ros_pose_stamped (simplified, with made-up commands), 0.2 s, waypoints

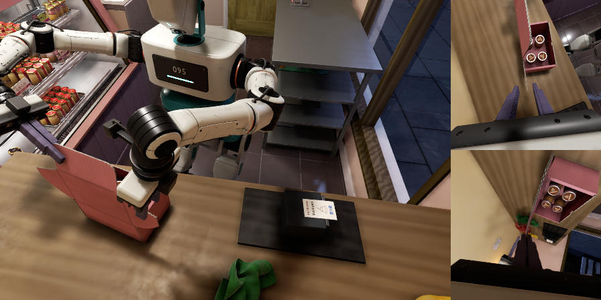R 576 -72 287, 13 85 -51, -96 -1 -27, 2. L 589 175 254, -1 -28 -96, -100 -1 1, 36. Base. Camera 812 452 767, -63 -27 -73, -40 91 1
right_pose: {position: {x: 0.5762, y: -0.0722, z: 0.2869}, orientation: {x: -0.664, y: 0.561, z: 0.257, w: 0.424}}
right_gripper: {position: 0.0019}
left_pose: {position: {x: 0.5894, y: 0.1748, z: 0.2538}, orientation: {x: 0.704, y: -0.696, z: 0.096, w: 0.104}}
left_gripper: {position: 0.0358}
base: {forward: 0.0000, left: 0.0000, turn_left: 0.000}

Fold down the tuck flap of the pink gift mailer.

right_pose: {position: {x: 0.5604, y: -0.0737, z: 0.2769}, orientation: {x: -0.696, y: 0.486, z: 0.157, w: 0.504}}
right_gripper: {position: 0.0003}
left_pose: {position: {x: 0.5909, y: 0.1751, z: 0.2527}, orientation: {x: 0.709, y: -0.691, z: 0.094, w: 0.102}}
